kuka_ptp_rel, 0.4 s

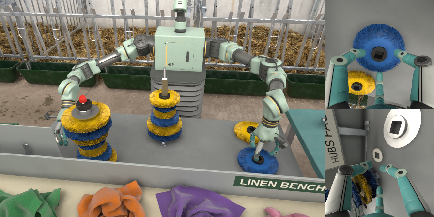R joints 53 61 -44 85 -134 67 17, 650 -457 70, 69 9 -72, -70 35 -63, 57, tips 0 -28 147, 7 4 147, -63 36 147. L joints 95 39 -99 56 -116 105 -50, 621 377 69, 0 0 -100, 85 -53 0, 74, tips 0 45 146, 39 -22 147, -39 -23 147. Torso joints 194. Base. Camera 1411 49 807, -82 -9 -57, -11 99 0

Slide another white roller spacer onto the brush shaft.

R: PTP_REL {A1 -0.94, A2 -0.68, A3 0.18, A4 -1.55, A5 -2.45, A6 -1.84, A7 2.47}
R: GRIP(56.7)
L: PTP_REL {A1 0.01, A2 0.03, A3 0.00, A4 0.07, A5 -0.01, A6 0.00, A7 0.04}
L: GRIP(74.3)
